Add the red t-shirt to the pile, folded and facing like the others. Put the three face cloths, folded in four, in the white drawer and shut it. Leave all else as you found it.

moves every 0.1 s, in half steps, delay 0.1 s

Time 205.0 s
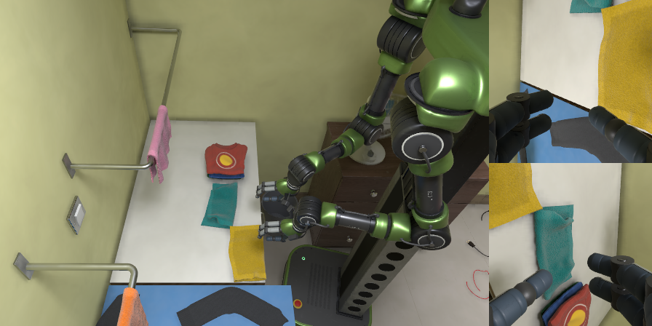C547 R528768462425565512434425498030t500476645i512523647m488523646e627717506 L529768417425565512566575502031t500525646i512477647m488477647e642707389

R491478511 L491478511499500504500
hold
R499494503
hold
hold
B497499505
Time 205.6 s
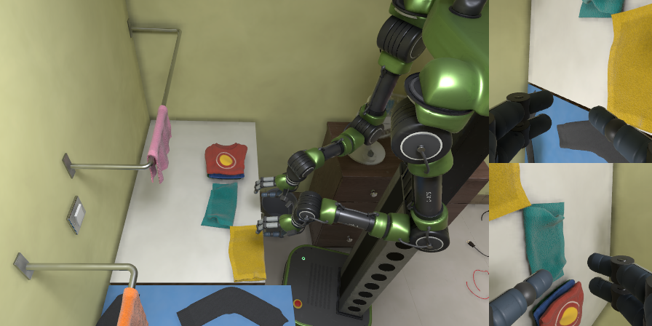C547 R527766463424564512435424498030t500476645i512523647m488523646e627717507 L528766418424564512565576502031t500525646i512477647m488477647e641708388

B490494518
B479488536
L509496501 B470483551
B466480559
B466480559
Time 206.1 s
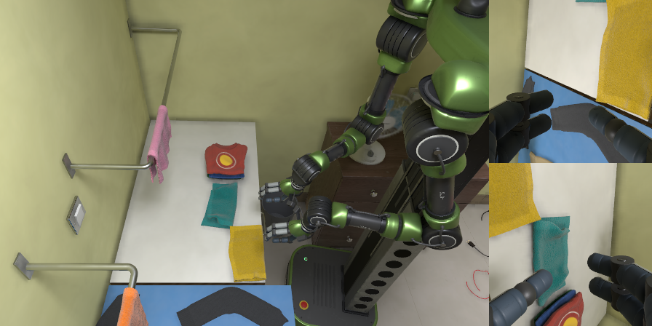C547 R535766453423564503436424490030t500476645i512523647m488523646e632717510 L542766409423564503564576509031t500525646i512477647m488477647e663707393

B470483551
B479488537
B491494518
hold
hold
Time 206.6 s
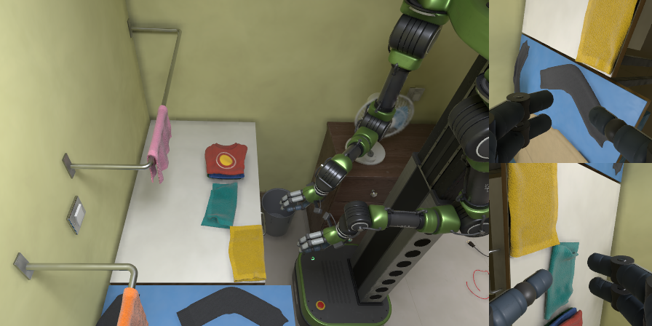C547 R550765445423564492438423482030t500476645i512523647m488523646e635717512 L562765402423564492562577518031t500525646i512477647m488477647e678708401

hold
hold
hold
hold
hold
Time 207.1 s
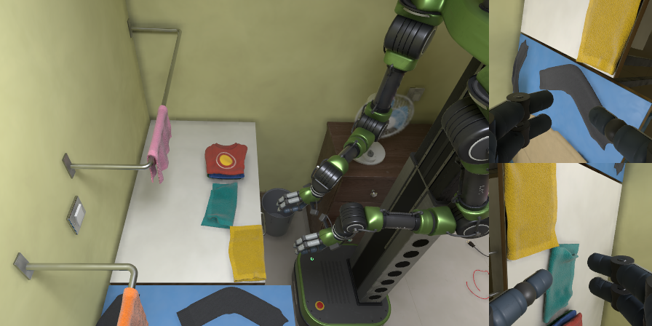C547 R548766444424564493438424482030t500476645i512523647m488523646e635717512 L560766401424564492562576518031t500525646i512477647m488477647e678707400

hold
hold
hold
hold
hold
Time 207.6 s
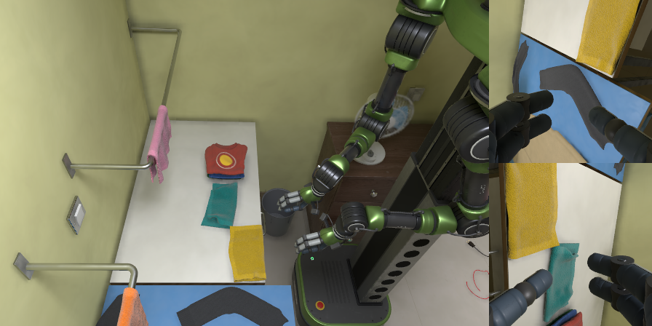C547 R548766444424564493438424482030t500476645i512523647m488523646e635717512 L561766401424564492562576518031t500525646i512477647m488477647e678708400

R498490506 L496490506
R491482511498502502500 L487482509498502502500
R481468517498502504500 L471468514498502504500
R472458524498504506500 L459458519498502506500
R464446531496504506500 L448446526496504506500
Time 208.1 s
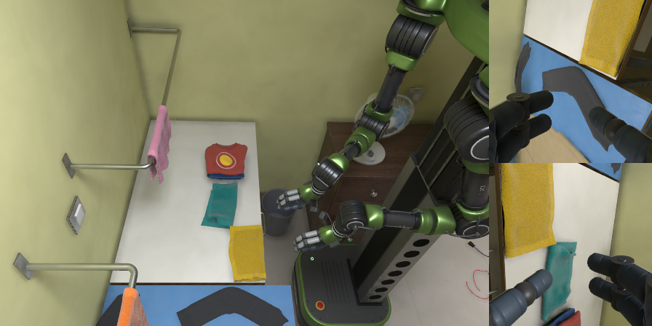C547 R547763446423563493439423483030t500476645i512523647m488523646e635717512 L558763403423563492561577517031t500525646i512477647m488477647e675709399

R456438533497504508500 L440436531497504508500
R453432536497504508500 L436432531497504508500
R449430536497504508500 L432430531497504508500
R449430536497506508500 L432430531497506508500
R447430536495506508500 L430430531497506508500
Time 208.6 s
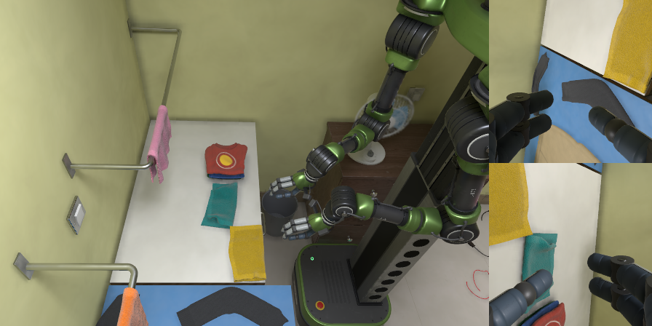C547 R538751452420559493442420486030t500476645i512523647m488523646e635717512 L547751408420559493558580514031t500525646i512477647m488477647e666712397

R447432536497506510500 L430432529495506508500
R444432534497504510500 L430430529495504508500
R444432532497506510500 L430432529497504508500
R442432532497506508500 L430432529497504508500
R442432530495506508500 L430432527497506508500
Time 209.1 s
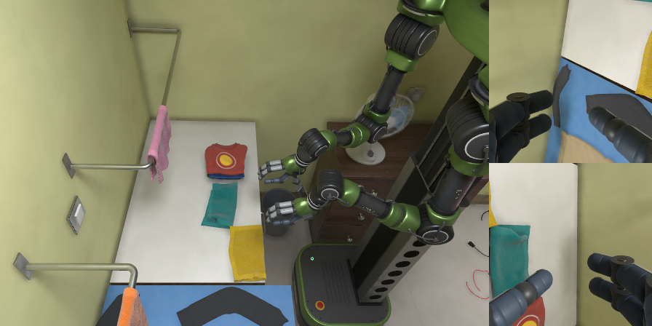C547 R527738459416554494446416490030t500476645i512523647m488523646e631717509 L532737414416554494554584509031t500525646i512477647m488477647e650716399

R442432530495504508500 L430432525497506508500
R440432529497504508500 L430432525497506510500
R438432529497506510500 L430434525497504510500
R438434527497506510500 L430434525495504508500
R438434527497506510500 L428434523495504508500
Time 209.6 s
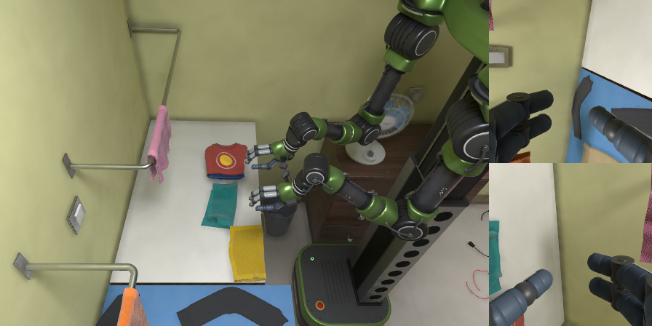C547 R513723465413549496451413495030t500476645i512523647m488523646e621715504 L516723420413549496548587505031t500525646i512477647m488477647e630717403

R438436527497506508500 L428434523497506508500
R436434525497504508500 L428434523497506508500
R434434523498504504500 L425434522498504504500
R432434523500504500500 L425434522500504500500
R431434521502504496500 L425434520502504496500
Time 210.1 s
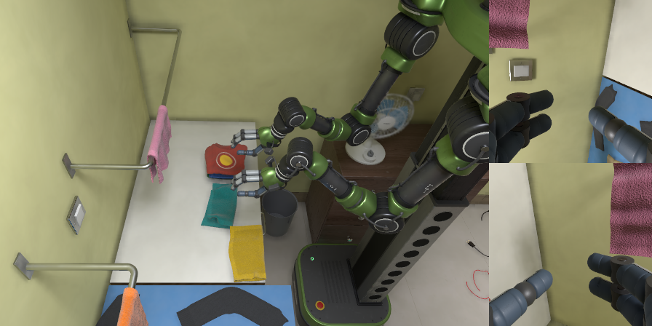C547 R499710470410544498456410498030t500476645i512523647m488523646e608712500 L500710424411545498545589501031t500525646i512477647m488477647e612713408

R429434521502506494500 L425434520504504496500
R427436519502506494500 L423434520504506494500
R425436520504506494500 L423434520
R425436518 L423434518502506494500
R423436518504504496500 L423436518502504494500
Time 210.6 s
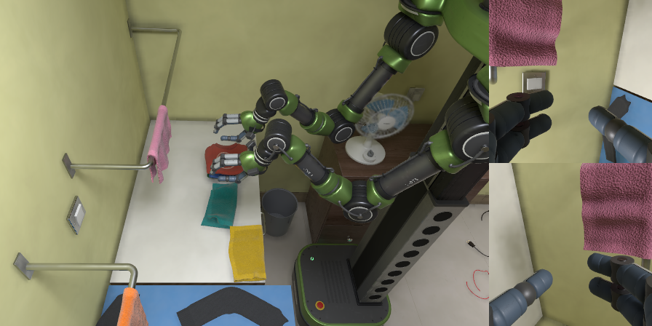C547 R485698474412548501452412499030t500476645i512523647m488523646e593706497 L486698428412548501548588501031t500525646i512477647m488477647e595706411

R423436518502504496500 L423436518504504494500
R421436518502504494500 L423436518504504494500
R419436516502504494500 L421436516504504496500
R419438514504504494500 L421438516504506496500
R423442514504504496500 L427442514502506496500
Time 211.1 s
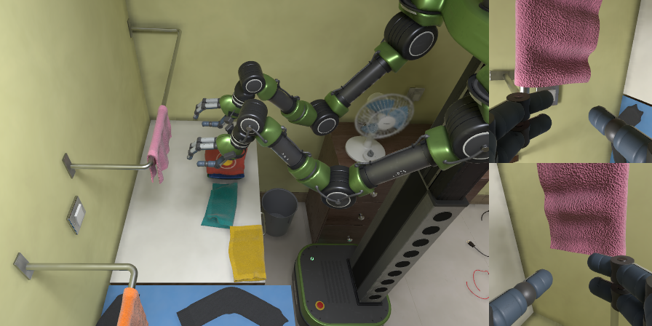C547 R467685478414552505448414499030t500476645i512523647m488523646e572690494 L467685432414552505552586502031t500525646i512477647m488477647e573690415

R431448511504504496500 L435448511502504496500
R446456508 L450458508502502496500
R462466507502502498500 L464468507502502498500
R480480503 L480478505
R492488503500502500500
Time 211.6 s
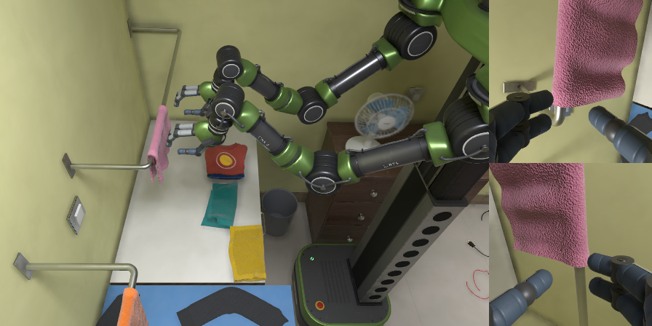C547 R455676480416554508446416498030t500476645i512523647m488523646e562680493 L456677434416554508554584501031t500525646i512477647m488477647e564680416

hold
hold
hold
hold
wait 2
R504500498 L504500498
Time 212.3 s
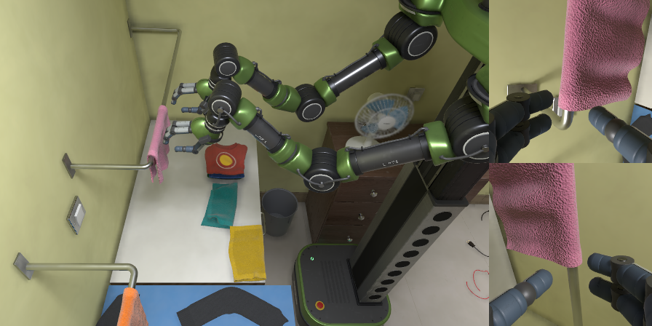C547 R453675480416554509446416499030t500476645i512523647m488523646e561678493 L454675434416554508554584501031t500525646i512477647m488477647e563678416

hold
hold
L504498500
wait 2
R500498500500500498500 L500498500500500498500
R496498500500500496500 L496498500500500496500
R490500501499500492500 L490500501499500492500
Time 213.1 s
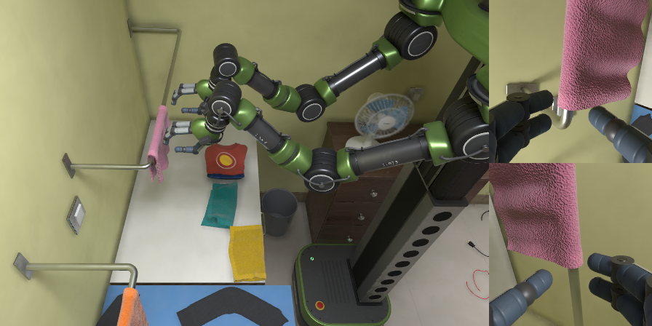C547 R453675480416554509446416499030t500476645i512523647m488523646e561678493 L455675434416554508554584501031t500525646i512477647m488477647e563678416

R484500501499500490500 L484502501501500490500
R478502502501500488500 L480502501501500488500
R476502502501500486500 L476502502501500486500
R476504502501500484500 L476504502501500484500
R476506502501500484500 L476506502501500484500
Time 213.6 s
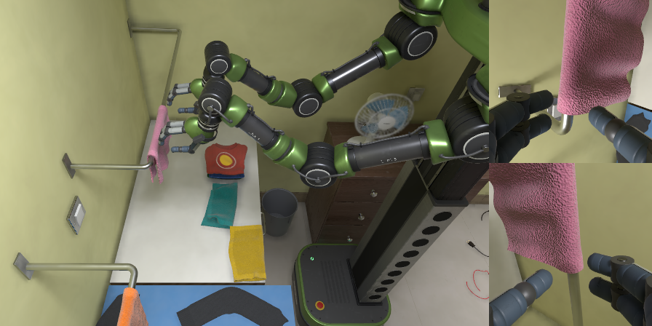C547 R449676480421561509439421499030t500476645i512523647m488523646e556670493 L450676434421561508561579501031t500525646i512477647m488477647e557670416

R478508502501500484500 L476506502501500484500
R478508502499498484500 L478508502501500484500
R478508502499498486500 L478508502501500486500
R480508503499500488500 L480510501501500488500
R482510503501500490500 L482512501499500490500
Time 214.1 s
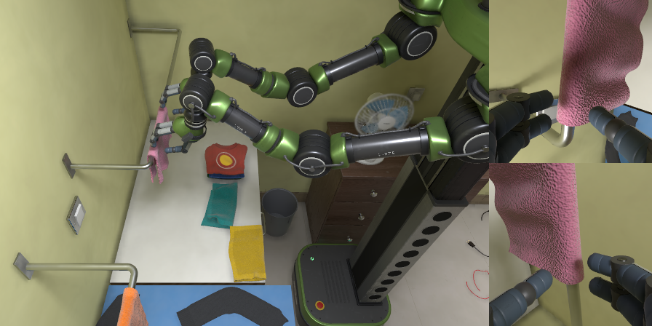C547 R444678480428569508431428498030t500476645i512523647m488523646e551661493 L445678435428569509569572502031t500525646i512477647m488477647e553661416

R482512503 L484512501
R484516503500500496500 L484514501500500496500
R484518503500500496500 L484516501500500496500
R486518503 L486516501
R490516501500500496500 L490516503500500496500
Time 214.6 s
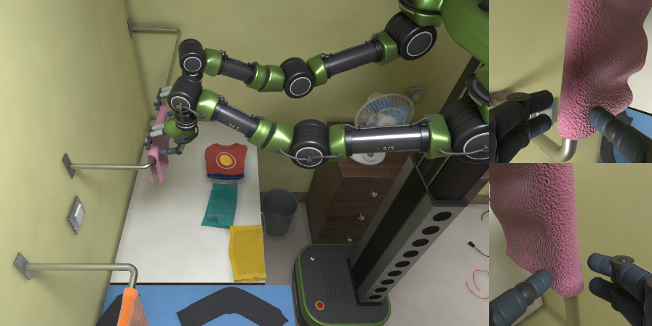C547 R439682481432572509427432498030t500476645i512523647m488523646e547651493 L440682435432573508573568502031t500525646i512477647m488477647e549651416

R494512500 L494514502
R496508500 L496510502
R500504502
hold
hold
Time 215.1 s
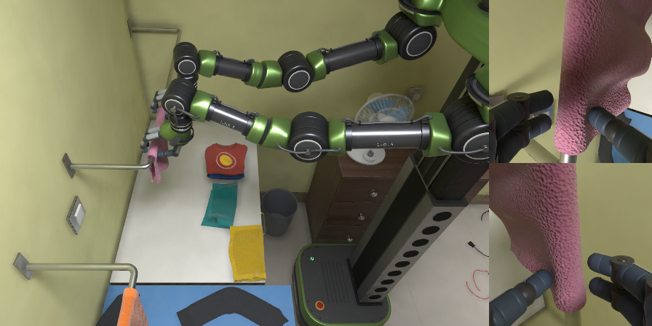C547 R437685481433574509426433498030t500476645i512523647m488523646e546648493 L438685436433574508574567502031t500525646i512477647m488477647e548647417

hold
hold
hold
L508496497
R508496501
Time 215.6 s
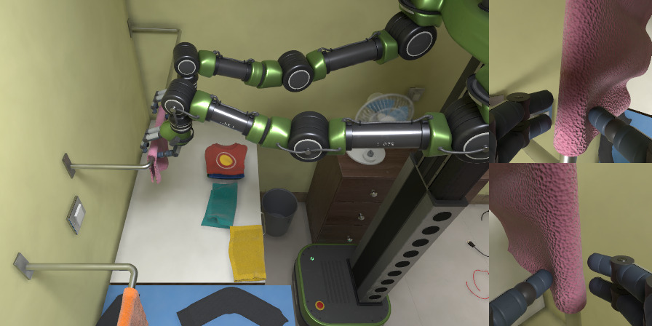C547 R437685481433573509426433498030t500476645i512523647m488523646e546648493 L438685436433573508574567502031t500525646i512477647m488477647e548647417

hold
L508498499
hold
hold
hold
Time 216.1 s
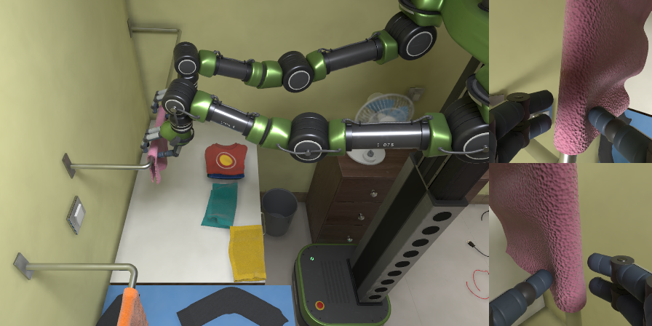C547 R437684481433574509426433498030t500476645i512523647m488523646e546648493 L439684435433573508574567502031t500525646i512477647m488477647e548648417

R506498500
Rt500504500i500496500m500496500 Lt500495500i500504500m500505500
Rt500505500i500495500m500495500 Lt500494500i500505500
Rt500505500i500495500 Lt500494500i500505500m500505500
Rt500505500i500495500m500495500 Lt500493499i500505500m500506500
Rt500505500i500495500m500495500 Lt500493499i500505500m500506500
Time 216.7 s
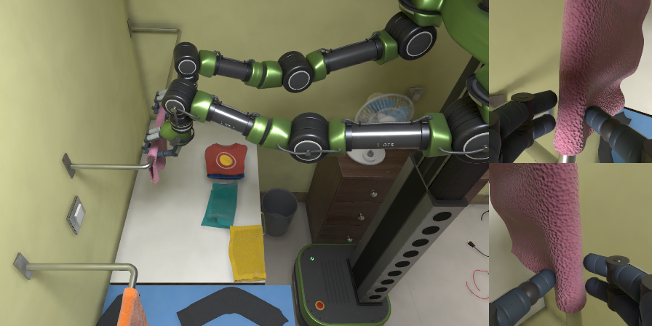C547 R438685481433574509426433498023t500479646i512519647m488519647e546648493 L439685435433574508574567502023t500521646i512481647m488480647e548648417

Rt500506500i500494500m500495500 Lt500497499i500506500m500507500
Rt500501499i500493499m500494499 Li500507499m500508499
Ri500492499m500493499 Li500508499m500504499
Ri500492499m500493499 Li500508499m500503498
Ri500497499m500493499 Lt500494498i500504498m500506498
